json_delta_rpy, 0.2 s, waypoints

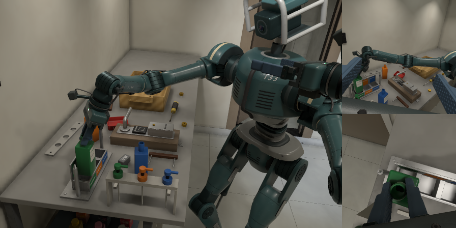R 679 -222 206, 41 -11 -91, -26 -97 0, 21. L 398 225 554, 5 -100 -7, -99 -4 -14, 110. Base. Camera 961 572 748, -56 -68 -47, -79 61 6

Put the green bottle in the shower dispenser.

{"right": {"position": {"x": 8.6, "y": -9.6, "z": -14.6}, "rotation": {"roll": 0.1, "pitch": 0.1, "yaw": 0.2}, "grip": 0.00}, "left": {"position": {"x": -0.1, "y": 0.1, "z": -0.4}}, "base": {"forward": 0.1, "left": 0.0, "turn_left": 0.0}}
